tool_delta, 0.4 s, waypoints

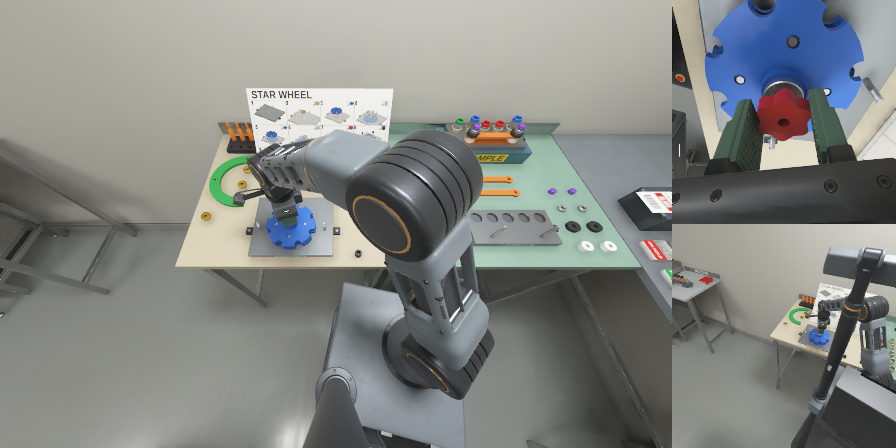R -134 539 340, 0 100 0, -34 0 94, 41. Base. Head 12 60. Camera 638, 0 87 50, 100 0 0

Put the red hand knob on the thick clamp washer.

R500500505500500500490
